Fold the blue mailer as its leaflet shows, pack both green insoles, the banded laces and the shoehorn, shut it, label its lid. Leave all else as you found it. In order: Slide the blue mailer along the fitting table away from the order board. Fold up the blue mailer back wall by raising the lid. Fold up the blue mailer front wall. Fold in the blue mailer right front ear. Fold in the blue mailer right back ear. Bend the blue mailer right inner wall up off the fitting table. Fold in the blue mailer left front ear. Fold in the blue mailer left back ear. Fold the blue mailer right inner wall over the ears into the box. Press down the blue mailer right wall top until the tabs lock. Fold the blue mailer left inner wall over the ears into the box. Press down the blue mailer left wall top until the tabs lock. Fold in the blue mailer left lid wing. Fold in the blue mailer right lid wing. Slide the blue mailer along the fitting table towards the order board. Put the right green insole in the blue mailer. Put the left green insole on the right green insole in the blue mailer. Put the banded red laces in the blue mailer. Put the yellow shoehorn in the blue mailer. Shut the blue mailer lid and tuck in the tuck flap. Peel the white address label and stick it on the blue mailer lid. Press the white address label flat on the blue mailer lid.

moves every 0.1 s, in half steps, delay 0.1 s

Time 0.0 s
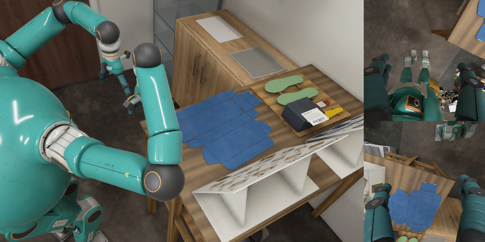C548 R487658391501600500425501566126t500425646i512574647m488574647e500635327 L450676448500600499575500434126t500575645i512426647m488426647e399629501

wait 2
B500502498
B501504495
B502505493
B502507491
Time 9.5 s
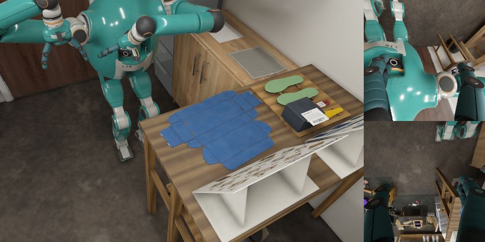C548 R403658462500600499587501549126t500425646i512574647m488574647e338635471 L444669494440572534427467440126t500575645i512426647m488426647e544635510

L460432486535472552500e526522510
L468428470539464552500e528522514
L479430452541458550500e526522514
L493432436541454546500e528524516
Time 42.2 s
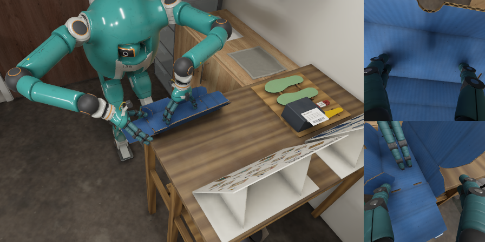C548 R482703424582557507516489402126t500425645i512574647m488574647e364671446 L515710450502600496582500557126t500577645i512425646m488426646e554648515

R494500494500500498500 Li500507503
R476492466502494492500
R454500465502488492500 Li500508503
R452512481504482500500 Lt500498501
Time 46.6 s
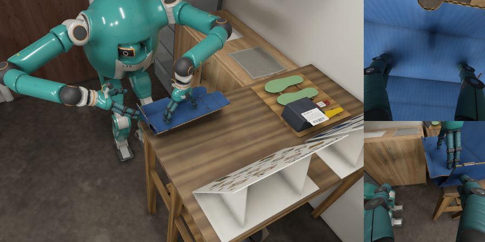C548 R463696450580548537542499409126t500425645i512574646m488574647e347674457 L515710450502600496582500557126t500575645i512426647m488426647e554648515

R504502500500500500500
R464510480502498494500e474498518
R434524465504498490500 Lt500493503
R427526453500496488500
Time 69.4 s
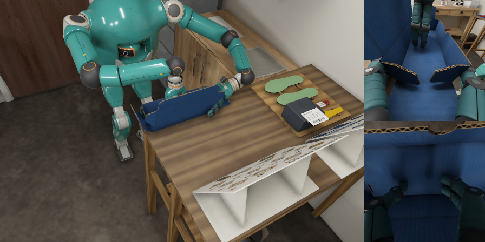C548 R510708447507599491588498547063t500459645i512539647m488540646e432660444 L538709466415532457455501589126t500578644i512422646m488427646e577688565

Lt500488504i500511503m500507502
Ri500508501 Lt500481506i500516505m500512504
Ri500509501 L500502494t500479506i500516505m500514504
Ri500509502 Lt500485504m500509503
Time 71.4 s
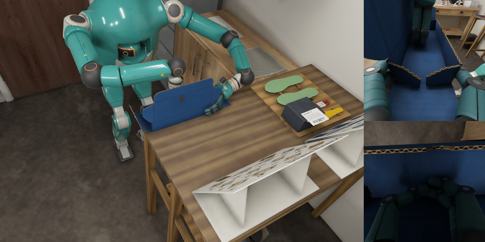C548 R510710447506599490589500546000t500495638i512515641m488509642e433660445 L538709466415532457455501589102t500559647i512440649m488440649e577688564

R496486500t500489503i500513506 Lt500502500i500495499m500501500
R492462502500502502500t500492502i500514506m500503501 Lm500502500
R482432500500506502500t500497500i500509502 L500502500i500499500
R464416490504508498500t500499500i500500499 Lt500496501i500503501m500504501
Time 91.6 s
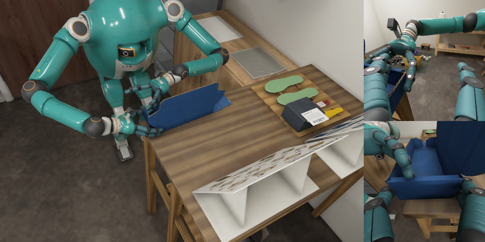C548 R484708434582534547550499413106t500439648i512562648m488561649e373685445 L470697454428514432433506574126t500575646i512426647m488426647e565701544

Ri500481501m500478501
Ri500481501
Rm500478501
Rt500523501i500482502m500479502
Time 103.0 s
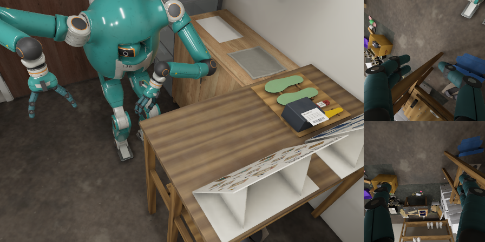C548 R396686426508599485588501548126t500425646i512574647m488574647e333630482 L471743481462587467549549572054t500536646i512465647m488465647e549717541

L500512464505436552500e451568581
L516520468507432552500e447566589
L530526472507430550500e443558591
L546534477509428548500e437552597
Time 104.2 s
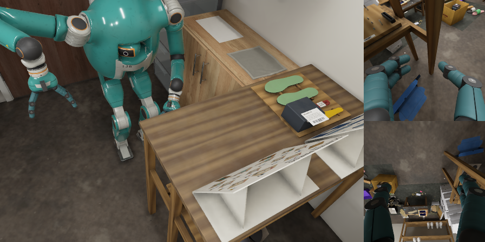C548 R396686426508599485588501548126t500425646i512574647m488574647e333630482 L504771479487561422403510524054t500536646i512465647m488465647e510742599

L581574601510442516500e429478573
L573566607510446512500e433472565
L563560611510452508500e437470557
L553552609508458506500e441470549
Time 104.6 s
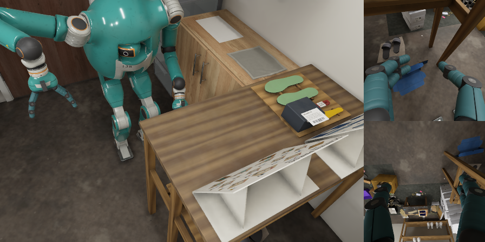C548 R396686426508599485588501548126t500425646i512574647m488574647e333630482 L522786501513566426402498481054t500536646i512465647m488465647e496737615

L545544605508462504500e447470543
L537536598508466502500e454472535
L529530588508472500500e460474528
L523522572506478500500e468478522
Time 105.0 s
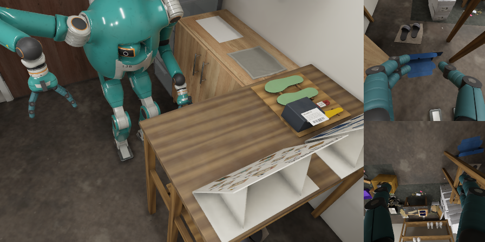C548 R396686426508599485588501548126t500425646i512574647m488574647e333630482 L533796524531571437412497454054t500536646i512465647m488465647e485731624

L517516560504484500500
L511510542502488500500
L506506526502492500500
L502502510
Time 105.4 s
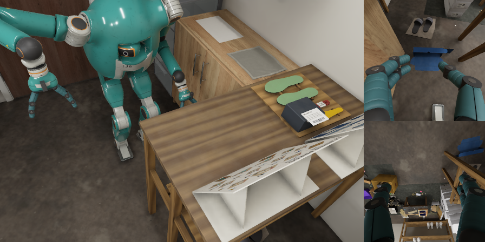C548 R396686426508599485588501548126t500425646i512574647m488574647e333630482 L537800538538573444418498442054t500536646i512465647m488465647e480727628

hold
hold
hold
R500506500 L500504500
R500516500e500510502 L498514502502500500500e502512502
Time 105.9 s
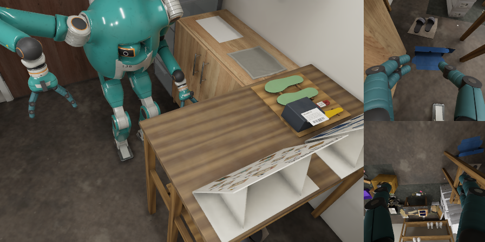C548 R396686426508599485588501548126t500425646i512574647m488574647e333630482 L537800539539573445419499441054t500536646i512465647m488465647e479726629

R500526500e504518504 L498526502e502522502
R500534500e506524506 L498534502e500532500
R500540500e506526506 L500540500e500536498
R500550500e506526506 L500550500e502540496
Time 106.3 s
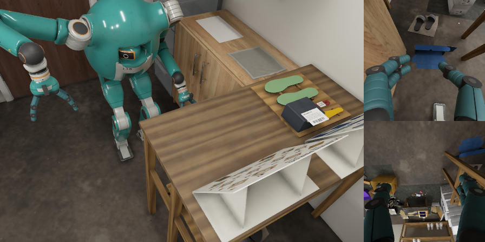C548 R396691426508599485588501548126t500425646i512574647m488574647e334633483 L537805540539574445419499441054t500536646i512465647m488465647e479730629

R500550500e506526506 L500550500e502540494
R500544500e506526506 L500544500e500538496
R500540500e506528504 L500540500e500538498
R500540500e506530504 L502540500e502538498
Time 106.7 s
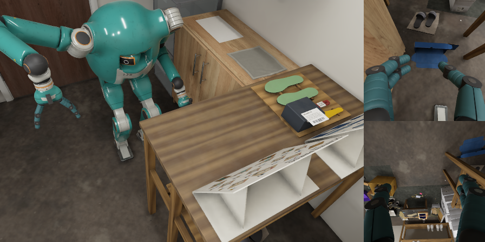C548 R396702426508599485588501548126t500425646i512574647m488574647e335639484 L536816540539574445419499441054t500536646i512465647m488465647e479739628

R500542500e506530504 L502542500e502538496
R500544500e506530504 L500544500e502538496
R500544500e506530504 L500544500e502538496
R500540500e506530504 L500540498e502536496
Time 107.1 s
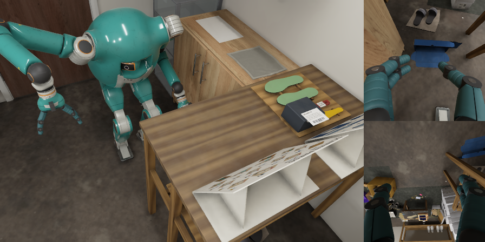C548 R396711426508599485588501548126t500425646i512574647m488574647e336645485 L537825540539574445419499441054t500536646i512465647m488465647e479747627

R500540500e506530502 L500542498e502536496
R500540500e506530502 L500540498e500536496
R500542500e506530502 L500540500e500536496
R502538500e506530504 L500538500e500534498
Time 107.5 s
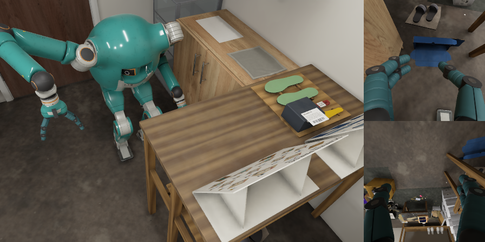C548 R396720426508599485588501548126t500425646i512574647m488574647e337652486 L537834539539574445419499441054t500536646i512465647m488465647e480755626

R500538500e506532504 L500538500e502534498
R500540500e506532504 L500542500e502536496
R500540500e506532504 L500540500e502536496
R500538498e506532504 L500538498e502536498
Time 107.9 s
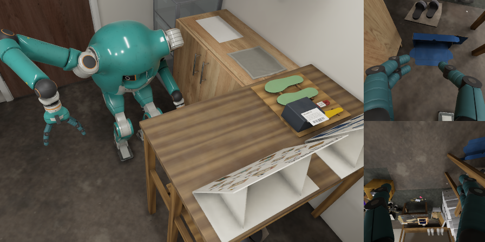C548 R396729426508599485588501548126t500425646i512574647m488574647e338658487 L537843540539574445419499441054t500536646i512465647m488465647e480762626

R500540500e506536506 L502540498e502538496
R500540500e506538508 L502542498e500538496
R500536500e506538510 L500536500e500536498
R500526502e504536510 L500526500e500530502
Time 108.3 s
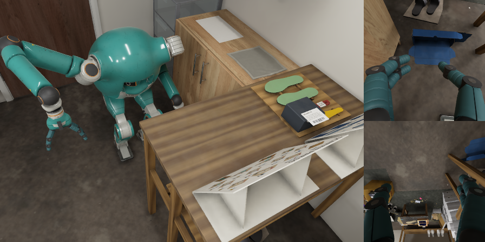C548 R396737426508599485588501548126t500425646i512574647m488574647e340666488 L537852539539574445419499441054t500536646i512465647m488465647e480770625

R500514502e502524510 L500516498e500518502
R498504500498500498500e500510506 L502506498498500500500e500508500
hold
R500502500500500500500
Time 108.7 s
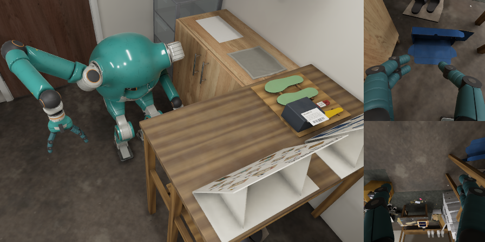C548 R396740426508598484588501548126t500425646i512574647m488574647e341671490 L537855539539574445419499441054t500536646i512465647m488465647e480775625

hold
hold
hold
hold
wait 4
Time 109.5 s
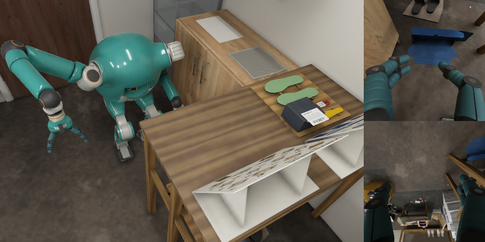C548 R396741426508598484588501548126t500425646i512574647m488574647e340671490 L537855539539573444419499441054t500536646i512465647m488465647e480774625

R500502500
R500512500e502510498 L498510502e500508500
R502526498e504524498 L498524502502500500500e500518498
R502540498502500500500e506538498 L498538502e502532498
R500548500e506544500 L500548500e502538494
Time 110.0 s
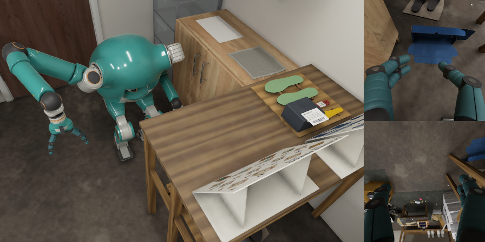C548 R396745426508598484588500548126t500425646i512574647m488574647e341673489 L537859539539574445419499441054t500536646i512465647m488465647e480776625

R500554500e506546500 L500556500e502542492
R500548498e506544502 L500548500e502540494
R500542500e504548502 L500542502e502536496
R500538500e498554502 L500540500e502534496
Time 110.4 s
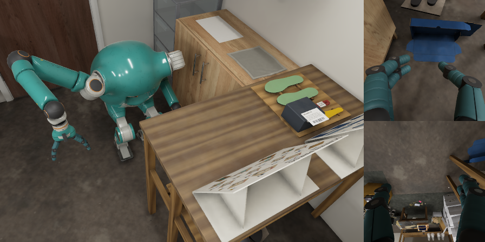C548 R396755425508599485588500548126t500425646i512574647m488574647e342683489 L537869539539574445419499441054t500536646i512465647m488465647e481785624

R500540500e494560498 L500540500e502534496
R500538500e492562498 L500536498e502534496
R500538502e492564498 L502538498e500534496
R500540502e490566498 L502540498e502536494
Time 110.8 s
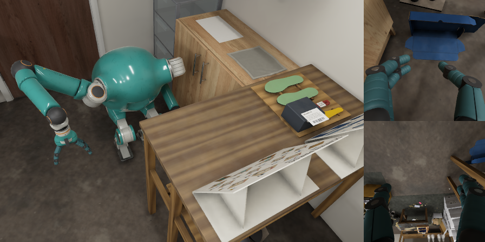C548 R396764425508599485588500548126t500425646i512574647m488574647e341695489 L537878539539574445419499441054t500536646i512465647m488465647e481792623

R498540502e490564498 L502540498e502534494
R498536502e492558498 L500538500e502530496
R500528502e494550500 L500530500498500500500e500526498
R500518500e498532500 L500518500e500516500
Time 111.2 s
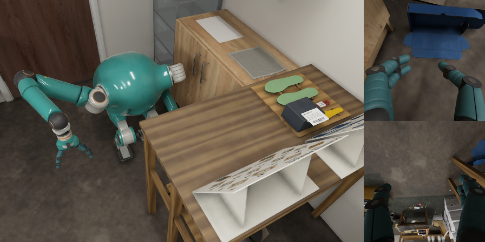C548 R396772426508599485588500548126t500425646i512574647m488574647e339709489 L537886539539574445419499441054t500536646i512465647m488465647e482799622

Re498512502 Le500506500
hold
hold
hold
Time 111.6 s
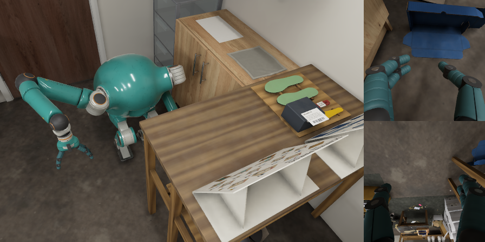C548 R395773426508599485588500548126t500425646i512574647m488574647e339713489 L537887539539573444419499441054t500536646i512465647m488465647e482801622

L520508486t500495500i500505500m500505500
L540514472
R500500500498500500500 L558518461502500498500t500495500i500505500m500505500
L567520455t500496499
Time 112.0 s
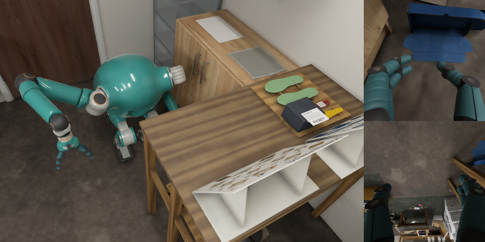C548 R396773426508599485588501548126t500425646i512574647m488574647e339713489 L543889535539573444419499441047t500532646i512468647m488469647e485805620

L573522449t500489497i500508498m500508498e568550465
L573522451502498500500t500496499i500503499m500503499e572546463
L573522451t500502500i500500501m500500501
L573522451t500505502i500497501m500497501
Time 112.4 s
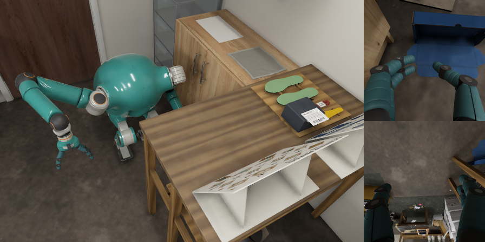C548 R395773426508598484588501548126t500425646i512574647m488574647e339712489 L558894524540574446419500441034t500525644i512474646m488474646e499815613

L571522451502500498500t500504501i500498501
L569522451
L561518457
L550514465502500500500
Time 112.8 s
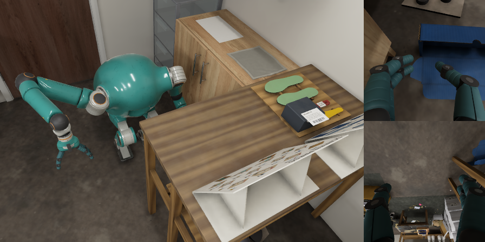C548 R395773426508598484588501548126t500425646i512574647m488574647e339713489 L574899514541574446419501441042t500530645i512471647m488471647e513823603

L526508482
hold
hold
L500500500
L502502498t500496500i500505500m500504500
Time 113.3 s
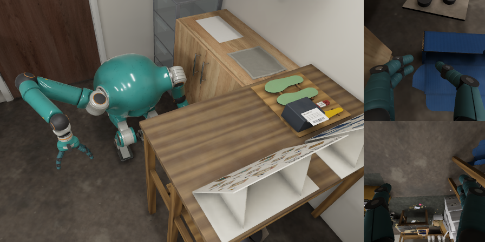C548 R395773426508598484588501548126t500425646i512574647m488574647e339713489 L579900511541574447419502441042t500530645i512471647m488471647e519825598

L510514490t500495500m500505500
L516528478i500505500m500505500
L522538472t500495500i500505500m500505500
L524538470t500497499i500503499m500502499
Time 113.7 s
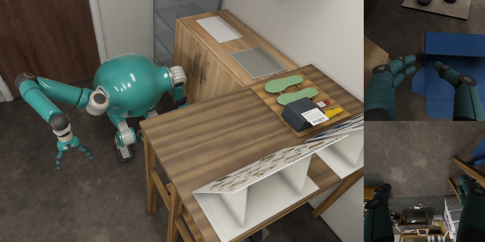C548 R395773426508598484588501548126t500425646i512574647m488574647e339713489 L581905507541574447419502441033t500526645i512476647m488476647e521826595

L522536472t500489497i500509498m500509498
L518534474t500497499i500503499m500503499
L516530480t500490497i500508498m500508498
L514524482t500504502i500497501m500498501
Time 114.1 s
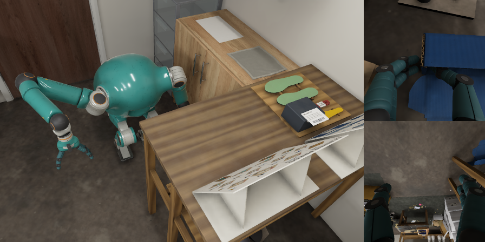C548 R395773426508598484588501548126t500425646i512574647m488574647e339713489 L586912502541574447419502441020t500518644i512482645m488481645e526829585

L508514490t500504502
hold
hold
L502500500
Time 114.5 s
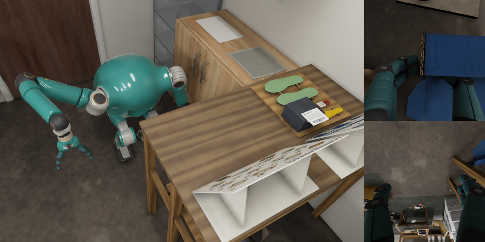C548 R395773426508598484588501548126t500425646i512574647m488574647e339713489 L587915500541574447419502441024t500521645i512480646m488480646e528830581

hold
L500500500t500496500i500504500m500503500
Lt500495500m500504500
Lt500495500i500505500m500504500
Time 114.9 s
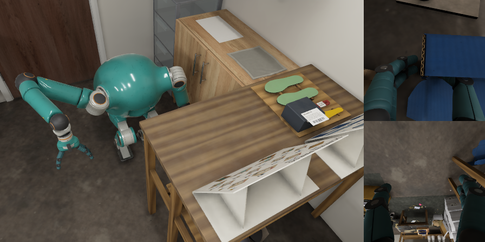C548 R395773426508598484588501548126t500425646i512574647m488574647e339713489 L587915500541574447419502441022t500520645i512481646m488481646e528830581

Lt500495500i500505500m500504500
Lt500495500i500505500m500504500
Lt500495500i500505500m500504500
Lt500495500i500505500m500504500
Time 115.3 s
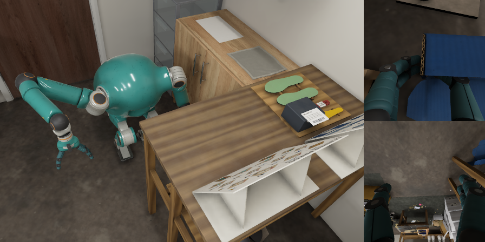C548 R395773426508598484588501548126t500425646i512574647m488574647e339713489 L587915500541574447419502441011t500514645i512486646m488485646e528830581

Lt500495500i500505500m500504500
Lt500501500i500500499m500504500
Lt500494497i500505498m500503498
Lt500484492i500512495m500511495
Lt500475486i500519491m500517491
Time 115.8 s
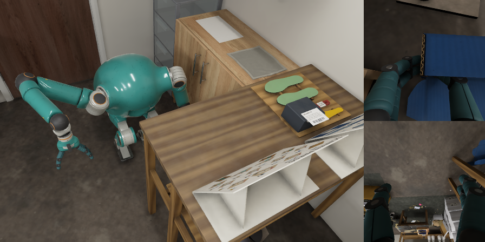C548 R395773426508598484588501548126t500425646i512574647m488574647e339713489 L587915500541574447419502441007t500512646i512488646m488488646e528830581

Lt500474485i500520490m500519491
Li500520490
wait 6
L500498500
L496488502
L490478504e492496520
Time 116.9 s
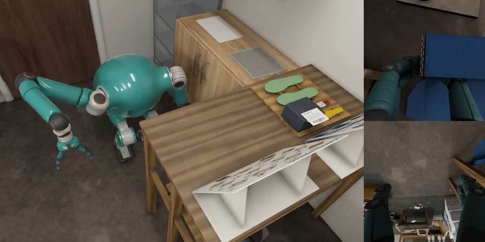C548 R395773426508598484588501548126t500425646i512574647m488574647e339713489 L587915500541574447419502441003t500510645i512489646m488489646e528830581

L486470506e488496526
L484462504e484496528
L480456506500500500500e480494530
L478452508
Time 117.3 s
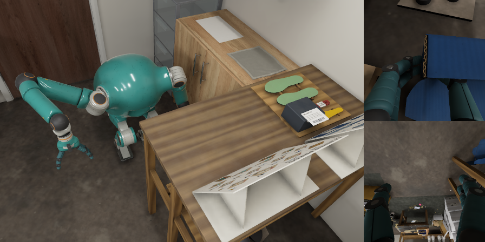C548 R396773426508598484588501548126t500425646i512574647m488574647e339713489 L584909501541574447419502441003t500510645i512490646m488489646e525829586

L478450508
L478450508
L478454508
L482460506
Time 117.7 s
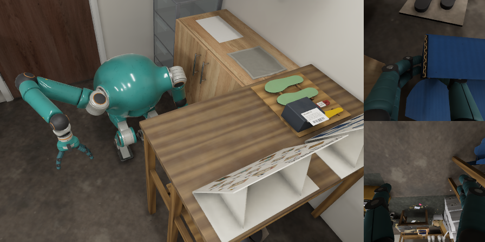C548 R395773426508598484588501548126t500425646i512574647m488574647e339713489 L580898503541574447420502441003t500510645i512490646m488489646e520827592

L490474502
hold
hold
hold
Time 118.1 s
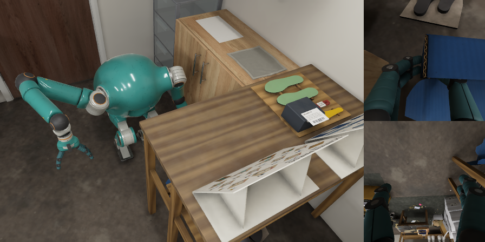C548 R395773426508598484588501548126t500425646i512574647m488574647e339713489 L577892503541574447419502441003t500510645i512490646m488489646e518827595

hold
B499500500
B493500500
B481500500
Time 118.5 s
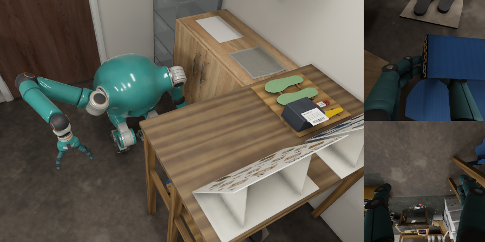C548 R395773426508598484588501548126t500425646i512574647m488574647e339713490 L577893503541574447419502441003t500510645i512490646m488489646e518827595

B467500500
B455500500
B446499501
B439499501
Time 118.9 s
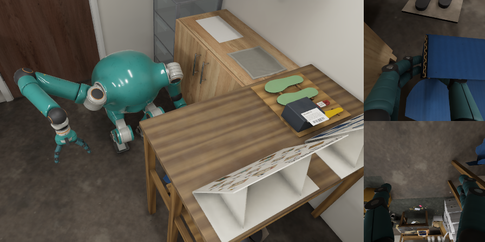C548 R389773437508598484588501548126t500425646i512574647m488574647e333713500 L571893514541574447419502441003t500510645i512490646m488489646e512827606

B437499501
B438500500
B442500500
B449500500
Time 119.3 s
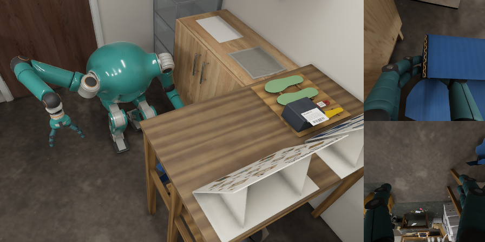C548 R376773460508598484588501548126t500425646i512574647m488574647e319713523 L558892538541574447420502441003t500510645i512490646m488489646e498827629

B460500501
B471500501
B484500500
hold
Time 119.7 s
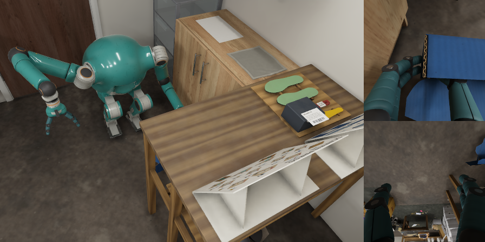C548 R367773476508598484588501548126t500425646i512574647m488574647e311713539 L549892554541574447420502440003t500510645i512490646m488489646e489827646

R502502498
hold
hold
hold
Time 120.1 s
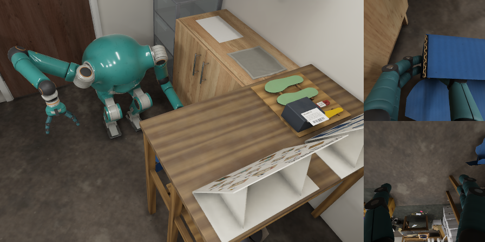C548 R367773477508598484588501548126t500425646i512574647m488574647e310713540 L549893555541574447420502441003t500510645i512490646m488489646e489827646

hold
R500496500 L500496500
R500490500e500492500 L500490500e488496496
R500482500e500482502 L500482500e482490492
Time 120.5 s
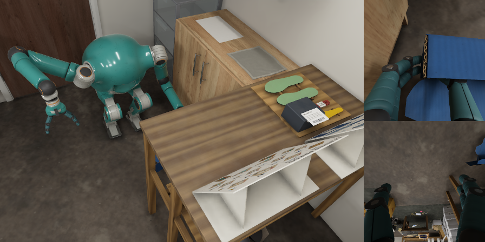C548 R367773477508598484588501548126t500425646i512574647m488574647e310712540 L549892555541574447420502441003t500510645i512490646m488489646e488827647

R500476500e500474502 L500476500i500519492m500520491e482484492
R500468500e500466502 L500468500e486478494
R500460502e500460502 L500460500e486472494
R498454502e498456504 L500452498e486466494
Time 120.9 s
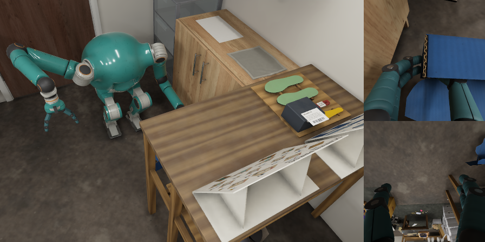C548 R367768477508598484588501548126t500425646i512574647m488574647e310707540 L549887555541574447420502440003t500510645i512490646m488489646e485824645

R498448500e498454502 L500446500e486464496
R500450500498500500500e498454500 L500450500498500500500e488464496
R500454500e496454500 L502454498e490462496
R500458500e496454498 L500458498e494460494
